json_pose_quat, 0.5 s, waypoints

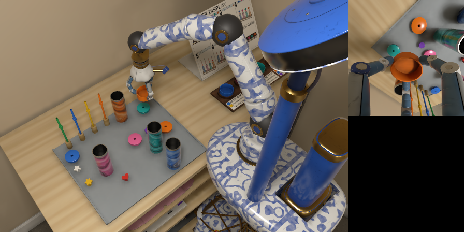R 517 182 1051, 0 0 -100, -35 94 0, 59, tips 0 -36 146, 33 19 146, -33 20 147. Base. Camera -294 674 2084, 48 -38 -79, -64 -77 -2
{"arm": {"position": [0.517, 0.182, 1.051], "rotation": [0.000, -0.176, 0.984, 0.001], "gripper": 0.059, "thumb": [0.000, -0.036, 0.146], "index": [0.033, 0.019, 0.146], "middle": [-0.033, 0.020, 0.147]}, "base": [0.000, 0.000, 0.000]}

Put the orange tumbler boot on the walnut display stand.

{"arm": {"position": [0.556, 0.062, 1.051], "rotation": [0.003, -0.153, 0.988, 0.001], "gripper": 0.044, "thumb": [0.000, -0.032, 0.146], "index": [0.029, 0.015, 0.145], "middle": [-0.029, 0.016, 0.146]}}
